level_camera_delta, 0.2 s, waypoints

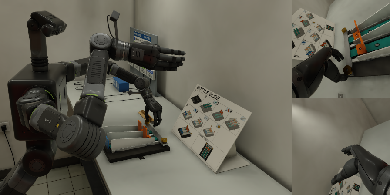R 77 175 913, 75 11 65, 64 8 -76, 96, tips 15 -12 123, 21 106 124, 4 106 125, -13 107 122, -28 104 102. L 42 664 1394, 0 100 0, -66 0 75, 52, tips 14 -10 124, 24 -77 126, 7 -77 125, -10 -41 65, -21 -39 59. Base. Camera 721, 1 35 94, 100 -2 0

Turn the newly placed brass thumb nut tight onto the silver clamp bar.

R500500500500500500500 L506499491499494499486t502492500i500500500r500500500l500500500
